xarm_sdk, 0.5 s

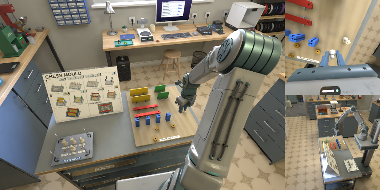R 486 -173 99, 1 0 -100, 41 -91 1, 24. Base. Camera 3 138 747, 70 -10 -71, -15 -99 0
arm.set_servo_cartesian([486.4, -173.1, 98.6, 179.7, -0.3, 24.5])
arm.set_gripper_position(182)
base.move(0.0, 0.0, 0.0)

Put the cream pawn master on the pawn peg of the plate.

arm.set_servo_cartesian([466.3, -51.6, 106.6, 180.0, -0.3, 27.7])
arm.set_gripper_position(0)
